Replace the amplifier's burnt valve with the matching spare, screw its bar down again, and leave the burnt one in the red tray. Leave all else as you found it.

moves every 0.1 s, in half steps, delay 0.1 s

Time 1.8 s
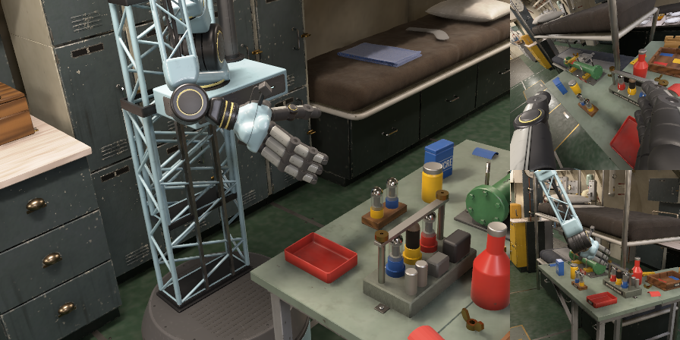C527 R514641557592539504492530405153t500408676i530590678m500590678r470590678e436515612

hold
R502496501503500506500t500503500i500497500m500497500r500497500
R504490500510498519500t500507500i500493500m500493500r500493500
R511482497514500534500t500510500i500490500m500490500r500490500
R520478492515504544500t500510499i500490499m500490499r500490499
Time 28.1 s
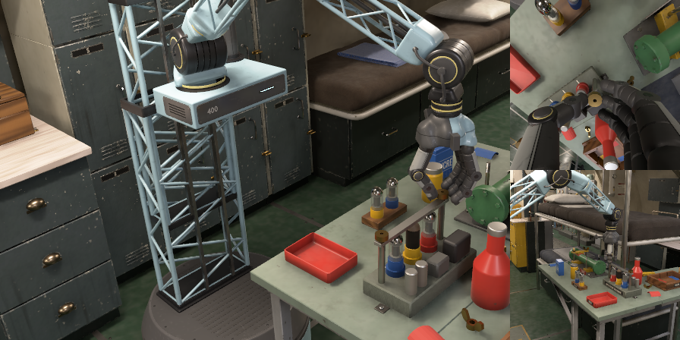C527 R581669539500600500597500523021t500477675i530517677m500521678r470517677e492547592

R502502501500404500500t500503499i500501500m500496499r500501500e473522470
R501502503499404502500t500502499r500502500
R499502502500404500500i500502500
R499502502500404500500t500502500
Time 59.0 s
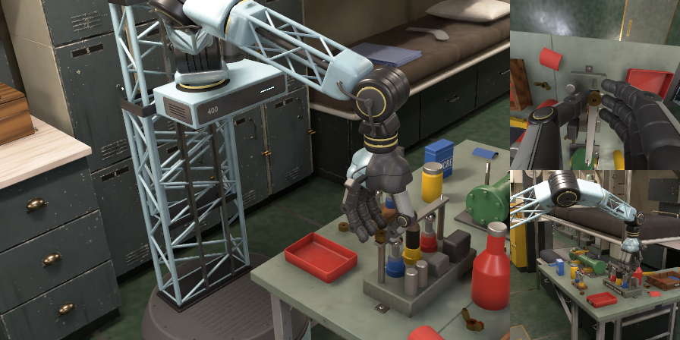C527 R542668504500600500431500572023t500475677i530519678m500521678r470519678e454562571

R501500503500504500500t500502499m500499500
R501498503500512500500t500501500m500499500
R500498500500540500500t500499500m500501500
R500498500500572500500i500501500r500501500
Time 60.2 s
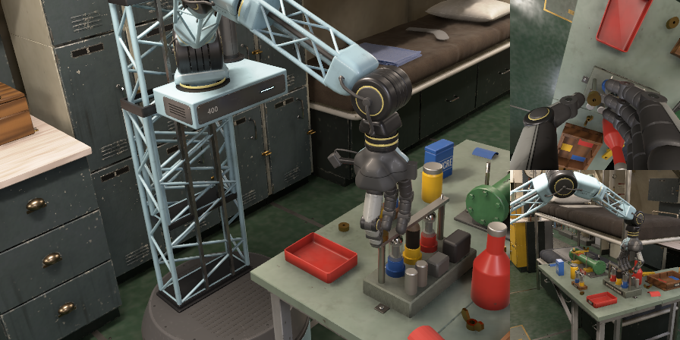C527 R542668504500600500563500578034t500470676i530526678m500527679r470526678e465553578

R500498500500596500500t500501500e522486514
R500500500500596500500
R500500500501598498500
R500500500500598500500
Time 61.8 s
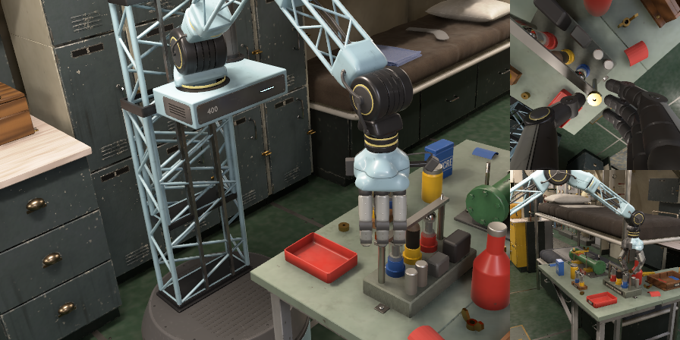C527 R542668504500600500477500403033t500471676i530526678m500527679r470527678e488545591

R500498500500596500500
R498500499500598500500
R500500500500598500500
R500500500500598500500
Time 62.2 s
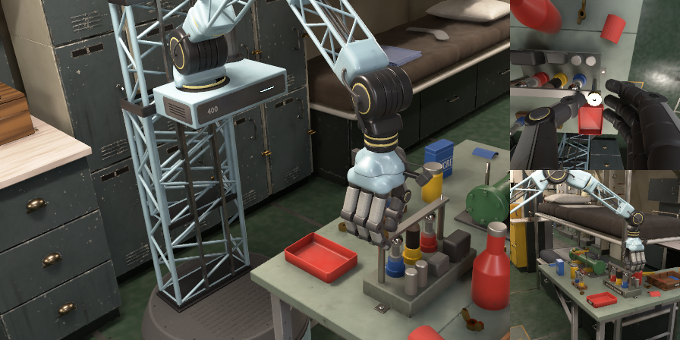C527 R542668504500600500420500440033t500471676i530526678m500527679r470527678e495545595

R499500502500598500500
R499500502500598500500
R500500500500596500500
R500500500502596501500
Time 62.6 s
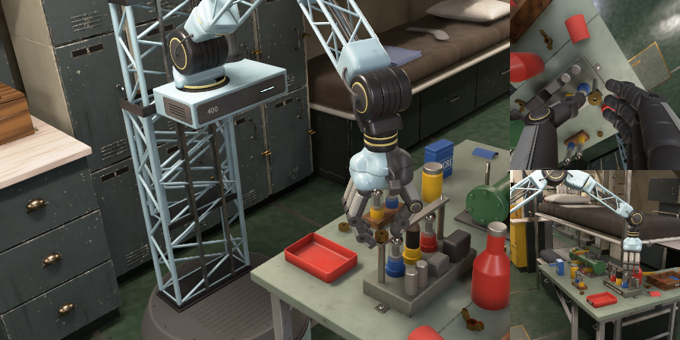C527 R542668504500600500401500514033t500471676i530526678m500527679r470527678e504546600

R500504500502598501500
R502506501500598500500
R500504500500570500500e518508509
R500500500500532500500
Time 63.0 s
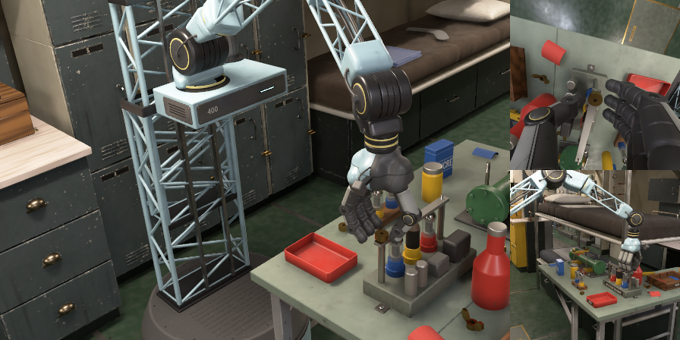C527 R542669504500600500426500568033t500471676i530526678m500527679r470527678e509548603

R498500499
hold
hold
hold
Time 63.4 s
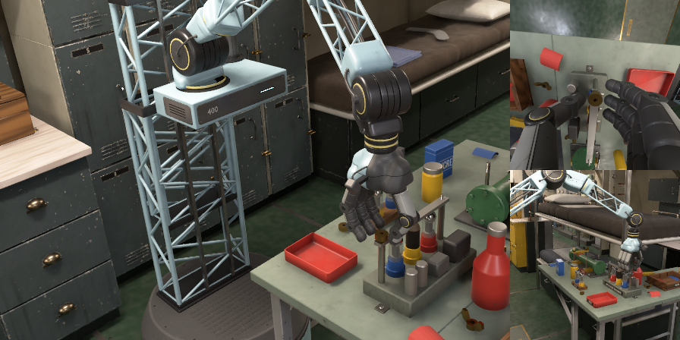C527 R542669504500600500431500572033t500471676i530526678m500527679r470527678e510548603

R497500501500498500500t500503500i500499500m500496499r500498500
R498502504500496500500t500505500i500496500m500494499r500495500
R498500504500494500500t500505500
R500500500500488500500t500504500i500496500m500497500r500496500
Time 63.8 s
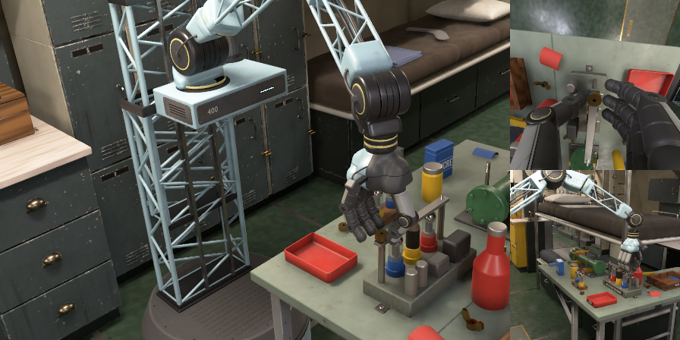C527 R541669504500600500430500571026t500474676i530524678m500523678r470524678e510548603

R500500500500458500500t500502499i500501500m500501500r500500499
R500500500500426500500t500504499i500501500m500499500r500500499
R498498499500406500500
R499498497498402499500t500505498i500499500m500497499r500499500
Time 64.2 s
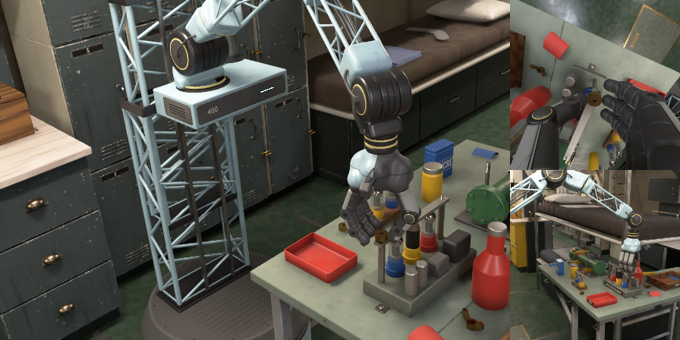C527 R542669504500600500406500533024t500475676i530523678m500522678r470522677e506547601

R499498497498402499500
R500498500500402500500t500505498i500498499r500498500
R500498500499402502500t500505498m500497499
R500500500500402500500
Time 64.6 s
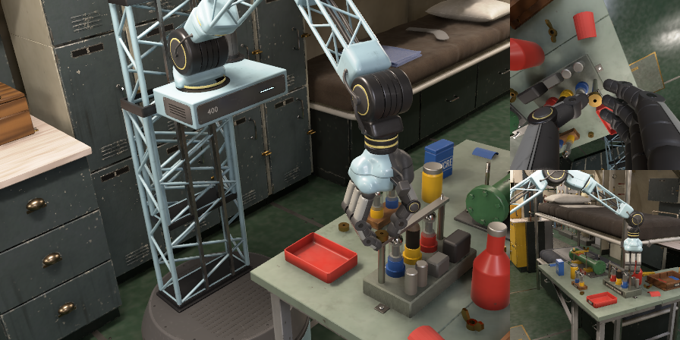C527 R542669504500600500404500473022t500477675i530522677m500522678r470521677e501546598

R499498502500402500500t500506498i500498500m500496499r500498500e461494479
R498498499500402500500m500495499
R498498499500402500500
R500500500500402500500
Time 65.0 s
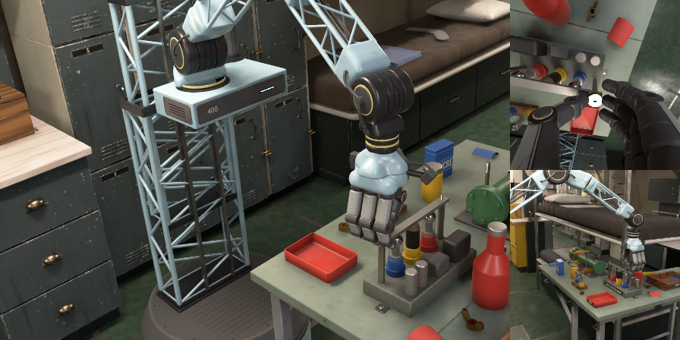C527 R542669504500600500451500413022t500477675i530520677m500522678r470519677e492545593

R500500500500402500500
R498500499500402500500
R498500499500404500500
R498500499501404498500
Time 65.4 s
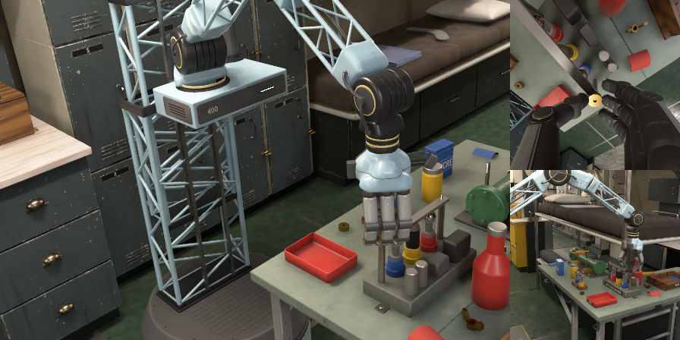C527 R542669504500600500518500402021t500477675i530520677m500522678r470518677e486545590

R498500499500402500500
R498500499500402500500e462508478
R500500500500402500500
R498500499500402500500m500495498
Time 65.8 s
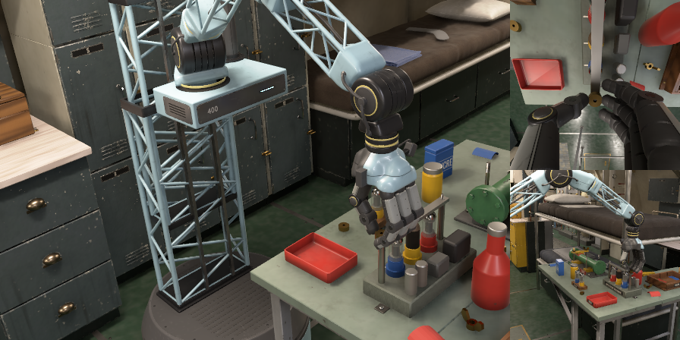C527 R542669504500600500577500436021t500477675i530520677m500522678r470518677e479546586

R500500500500402500500t500506499
R500500500500402500500
R500500500500402500500
R502502501500402500500i500499500m500494498r500499500
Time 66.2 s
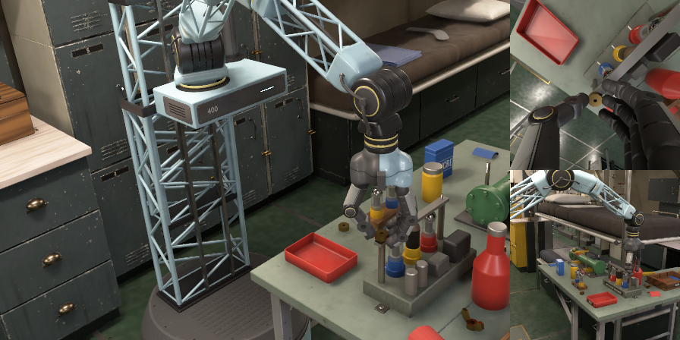C527 R542669504500600500600500501021t500478675i530520677m500522678r470518677e473548582

R502502501500402500500m500493498e467520478
R502502501500402500500
R502502501500404500500
R502502501500404500500
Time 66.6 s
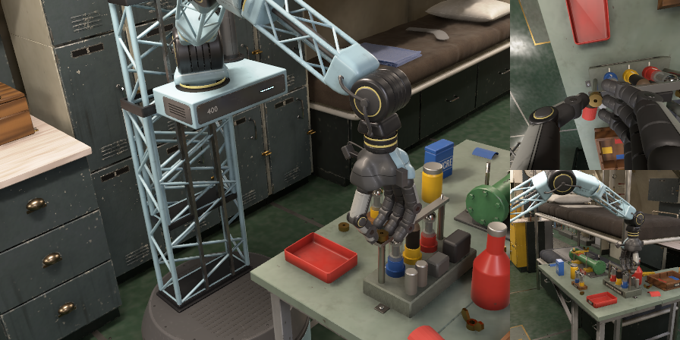C527 R542669504500600500576500565021t500478676i530519677m500522678r470518677e466552578

R502502501500406500500t500504499m500494499
R501502503500406500500i500501500r500501500
R501502503500406500500
R501502503502406501500t500504499m500496499e472526481
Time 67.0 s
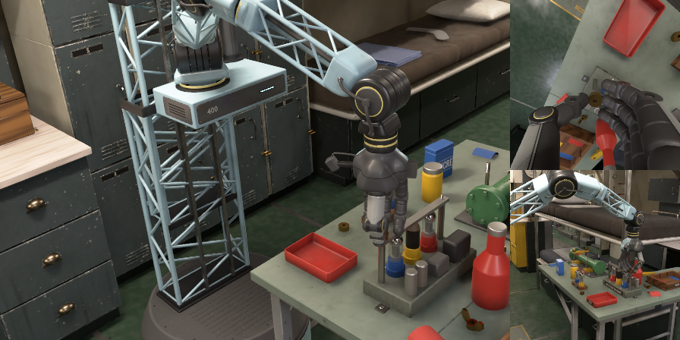C527 R542668504500600500519500598021t500477676i530519677m500521678r470518677e461555575

R500502500502406501500t500504499
R499504502500406500500
R501504503500406500500e458546473
R500504504500408500500e442574460
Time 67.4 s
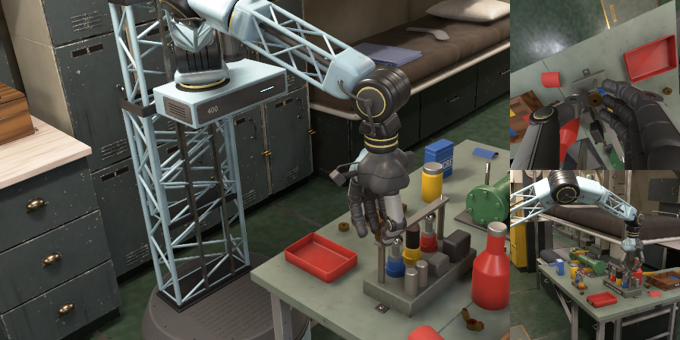C527 R542668504500600500454500589022t500476676i530520677m500521678r470519677e455562571

R497504501502436501500e452568466
R497502501500472500500
hold
hold
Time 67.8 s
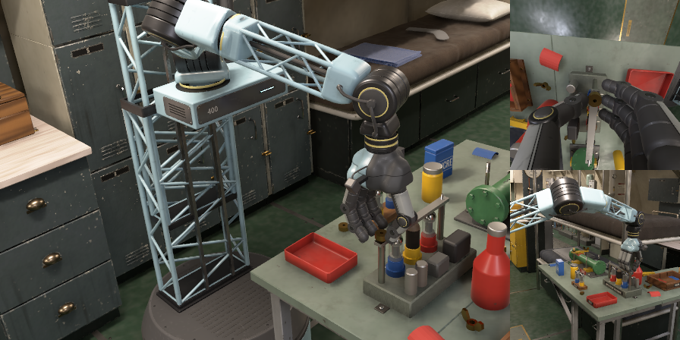C527 R542668504500600499431500572022t500476676i530520677m500521678r470519677e449570567

R499502502502504501500t500504499
R501500503502512501500t500502499m500499499
R499500502500542500500t500499500m500501500
R499498502500572500500i500501500r500501500
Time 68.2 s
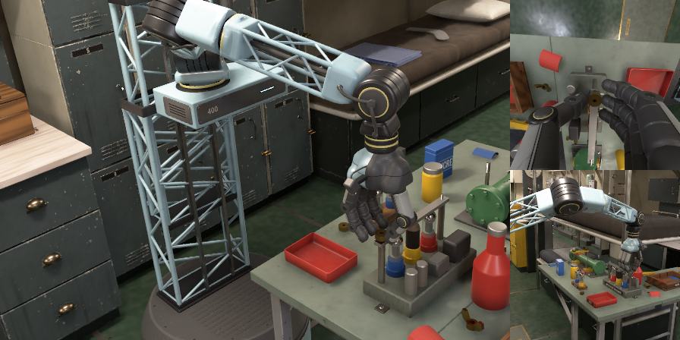C527 R542668504500600500440500580023t500476676i530520677m500522678r470519677e449569567

R501496503500590500500t500499500i500502500m500501500r500502500e525460520
R501498503500594500500t500499500m500501500e534454525
R499498502500594500500t500498500i500503500m500503500r500503500
R498498499500594500500t500496500i500503500m500504500r500504500
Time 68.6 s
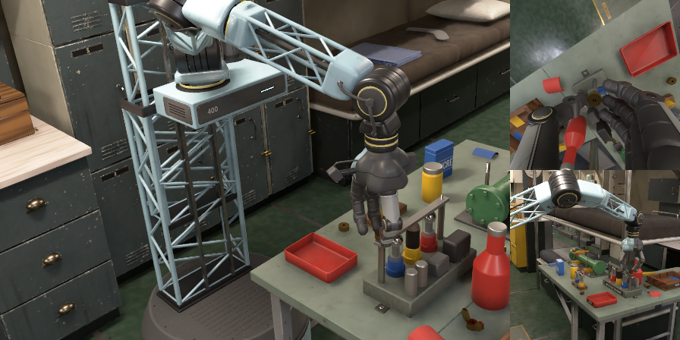C527 R542668505500600500501500600027t500474676i530522677m500523678r470521677e455561571

R501498498500594500500i500502500
R502498501500594500500t500498499i500502500r500503500
R501500503500594500500i500502501r500503501e520482513
R498500499500594500500i500502501
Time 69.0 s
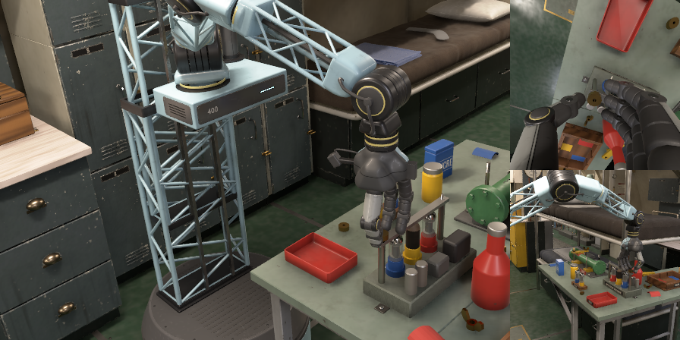C527 R542668504500600500556500583033t500471676i530524677m500527678r470524677e459557574

R498500499500592500500
R502498501500592500500t500501500
R503498504500594500500i500501500r500501500
R500500500501598498500
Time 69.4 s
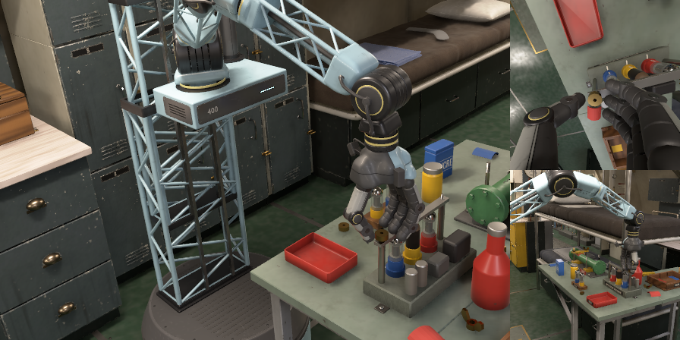C527 R542668505500600500597500523033t500471676i530526678m500527678r470526678e466552578

R500500500501598498500e524484515
R500498500500598500500
R502500501500596500500
R500500500500596500500
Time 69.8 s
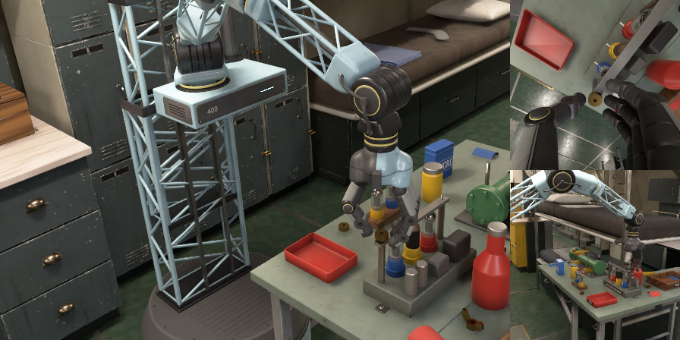C527 R542668504500600500589500455032t500472676i530526678m500527678r470527678e471549582

R500498500500598500500
R498498499500598500500e528490515
R501500498500598500500
R500500500500598500500
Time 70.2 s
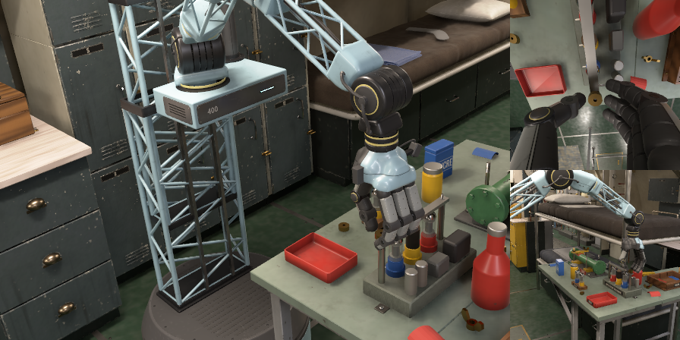C527 R542668504500600500539500408032t500472676i530526678m500527678r470527678e477547585

R500498500500598500500
R500498500500596500500
R499500497500596500500
R501500498500598500500
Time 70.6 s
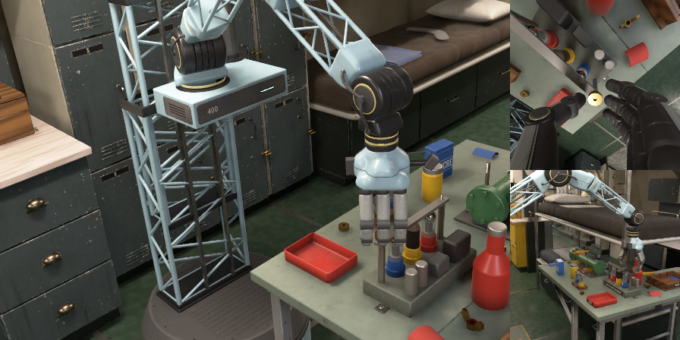C527 R542668504500600500471500404032t500472676i530526678m500527678r470527678e485545589

R502500501500598500500e527496517
R501498503500598500500
R497500501500598500500
R500500500500596500500
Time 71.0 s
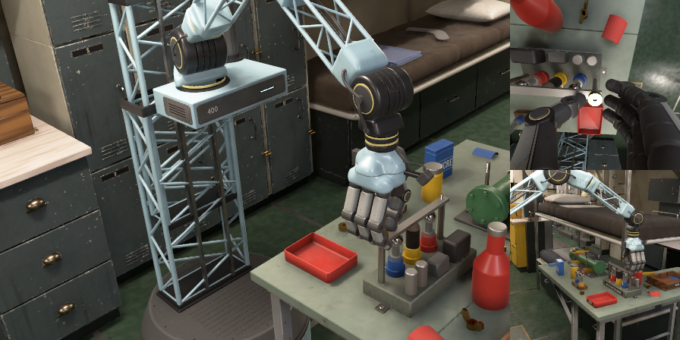C527 R542668504500600500421500438032t500472676i530526678m500527678r470527678e489545592

R500500500500596500500
R500500500500598500500
R500500500500598500500
R500500500500598500500
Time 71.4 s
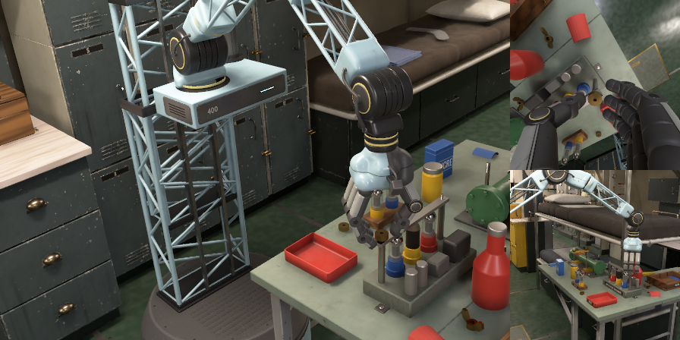C527 R542668504500600500401500512032t500472676i530526678m500527678r470527678e498545597

R498502499500598500500e527504514
R497504501500596500500
R499506502500572500500
R500502500500536500500
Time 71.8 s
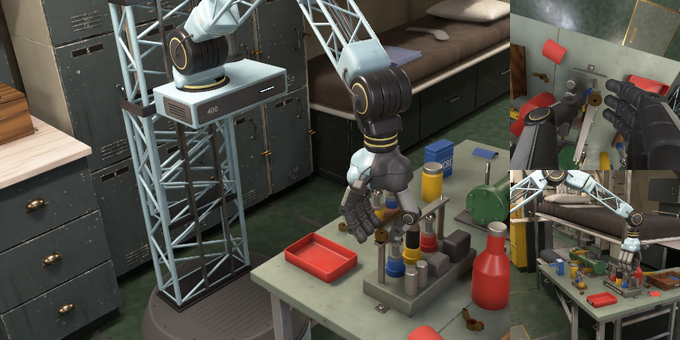C527 R542669504500600500427500569032t500472676i530526678m500527678r470527678e503546600

hold
hold
Rm500499500
R499502502500498500500t500503500i500497500m500496500r500496500
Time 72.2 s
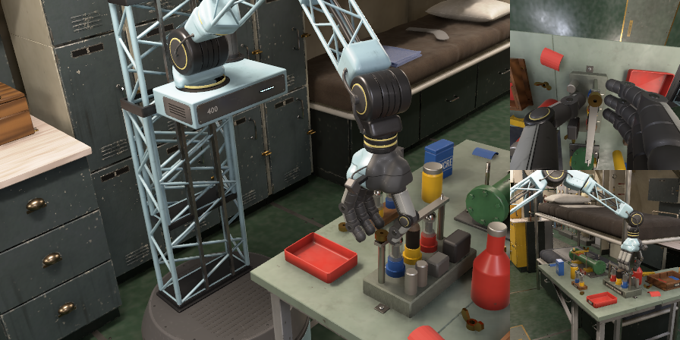C527 R542668504500600500430500572032t500472676i530526678m500527678r470527678e504546600

R496502503500496500500t500504500i500495500m500495500r500495500
R497500501500494500500t500504500m500495500r500495500
R500498500500486500500t500501500i500499500m500499500r500499500
R500500500500456500500t500503499m500499499r500499499
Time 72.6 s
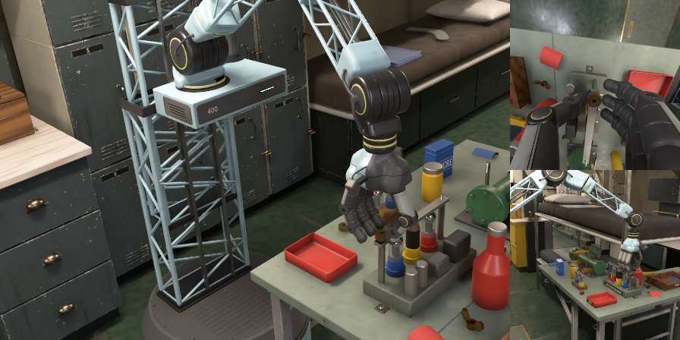C527 R541669504500600500428500569025t500474676i530522678m500522678r470522678e503546600

R500500500500422500500t500506498i500499499m500497499r500498499
R501498498500404500500t500507498i500498499
R503498499499402502500t500507498i500497499m500496499r500498500
R502498501499402502500r500498500
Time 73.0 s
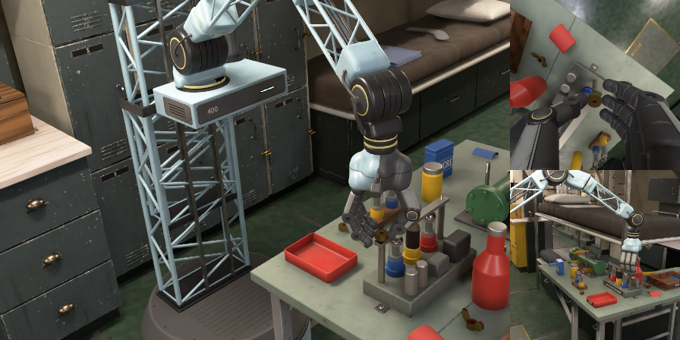C527 R542669504500600500401500514023t500476675i530521677m500522678r470520677e498545597

R501498503500402500500t500506498i500498500m500495499
R499498502501402498500m500494498e459498478
R499498502500402500500i500499500r500499500
R499500502500402500500i500499500
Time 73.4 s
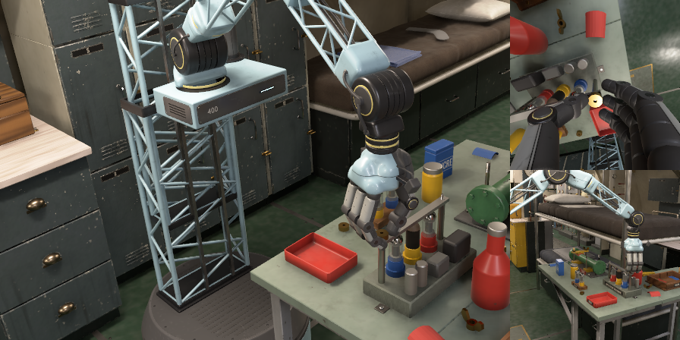C527 R542669504500600500411500455023t500476675i530519677m500522678r470519677e493545594

R499500502500402500500
R497498501500402500500r500499500e459502478
R497498501500402500500
R497500501500402500500
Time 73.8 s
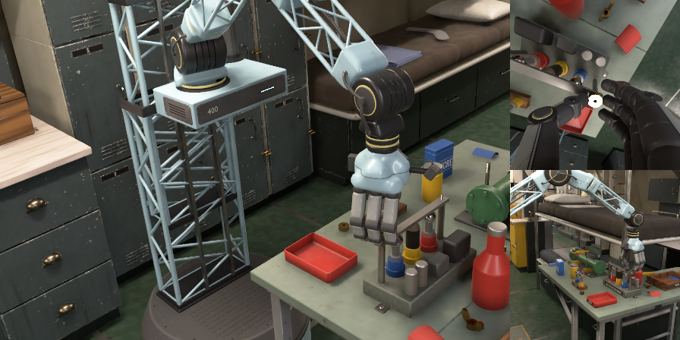C527 R542669504500600500469500405023t500477675i530519677m500523678r470518677e484545589

R497500501500402500500
R497500501500402500500
R498500499500402500500
R498500499500404500500m500493499
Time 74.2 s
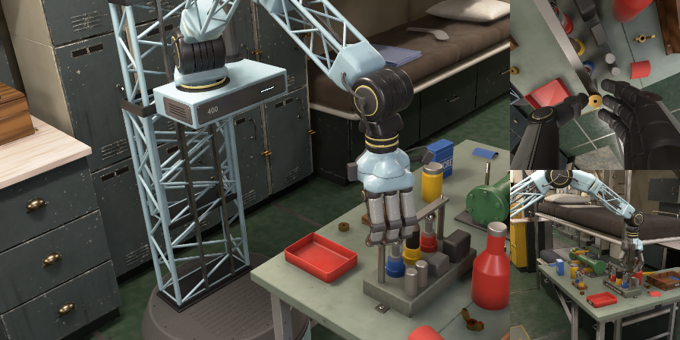C527 R542669504500600499529499404023t500477675i530519677m500523678r470518677e480546587

R498500499502404501500e465516477
R498500499502402501500
R498500499500402500500
R500500500500402500500
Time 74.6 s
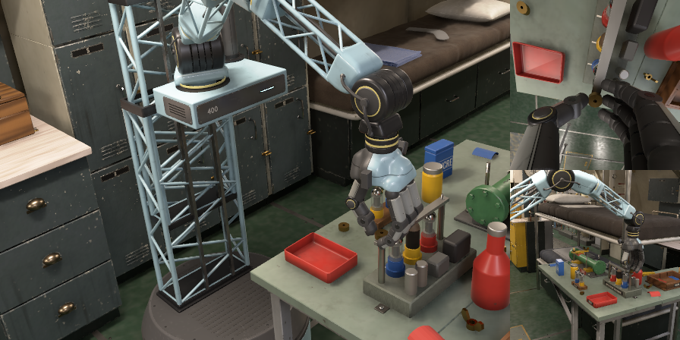C527 R542669504500600500588500453023t500477675i530519677m500522679r470518677e471549582

R500502500500402500500
R500502500500402500500
R500500500500404500500e467522478
R500502500500404500500
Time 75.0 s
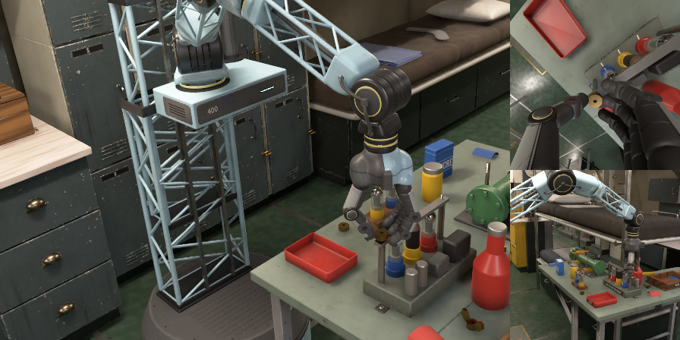C527 R542669505500600500598500520023t500476675i530518677m500522679r470518677e465552578

R500502500500406500500t500506499i500499500m500493498
R500502500500406500500
R500502500500406500500
R500502500500406500500
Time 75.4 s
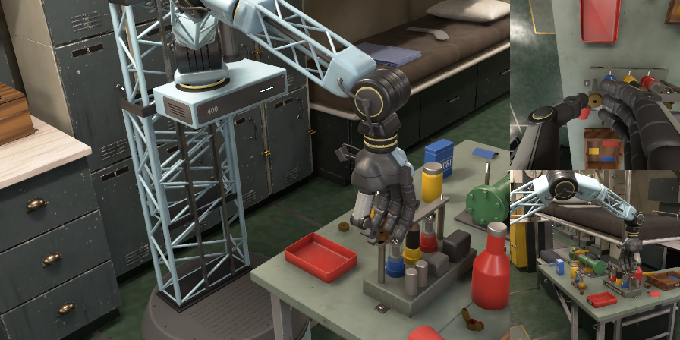C527 R542668504500600500564500577022t500477676i530518677m500522679r470518677e460557575

R500502500499406502500t500505498i500501500m500494498e477526483
R502502501499406502500t500504499r500501500
R502502501500406500500t500503499m500495498
R501502503502406501500m500494498e469540477
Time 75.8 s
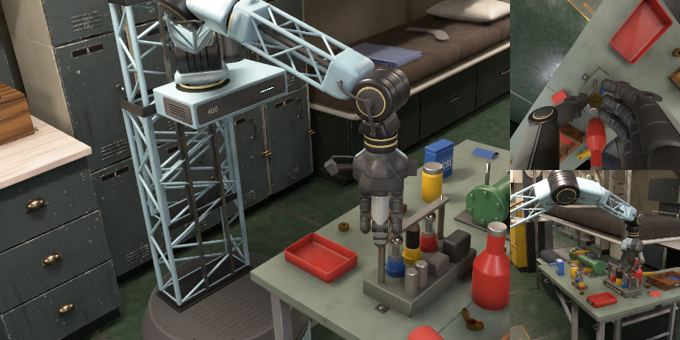C527 R542668504500600500503500600023t500476676i530518677m500522678r470518677e455561571

R501504503502406501500t500505498e449570464
R501504503500404500500t500507498i500499500m500493498r500499500e440596455
R501504503500406500500m500494498e446606458
R501504503500436500500e467576473
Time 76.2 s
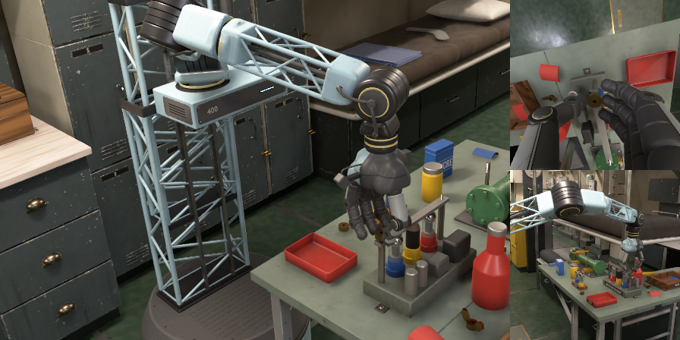C527 R542668504500600500440500580023t500476676i530518677m500521678r470518677e445578564

hold
R500502504
hold
Rt500505499m500495499
R500502504502504501500t500502500m500498500
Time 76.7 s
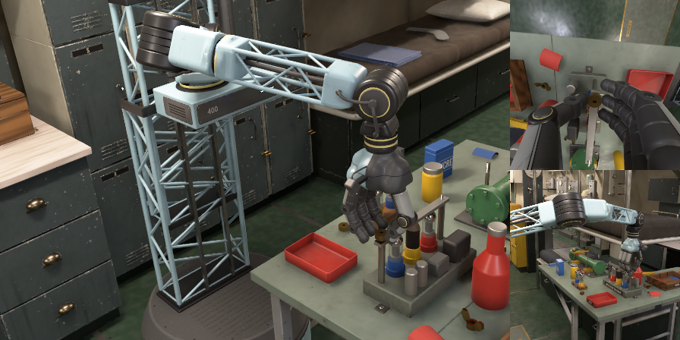C527 R542668504500600500431500572022t500476676i530518677m500522678r470517677e443582562

R500502504502510501500t500499500m500501500
R501500503500536500500i500501500r500501500
R503498504500566500500i500502500m500501500r500502500e520450517
R503496504500586500500t500499500m500501500e533426527
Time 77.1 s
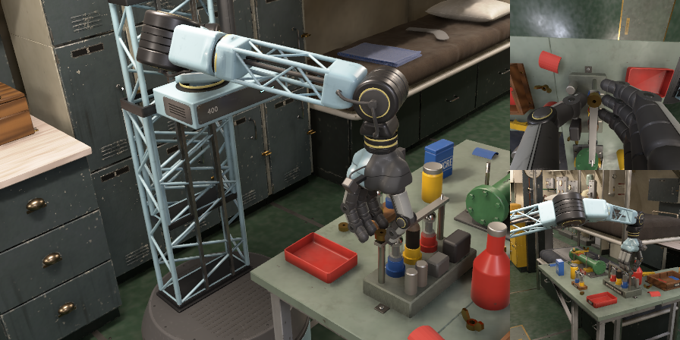C527 R542668504500600500444500583025t500474676i530518677m500523678r470518677e445578564

R502494501500590500500t500497500i500503500m500503500r500503500
R498498499500590500500t500496500i500504500m500504500r500504500
R498500499500590500500
R500500500500590500500t500499500i500504501r500504501
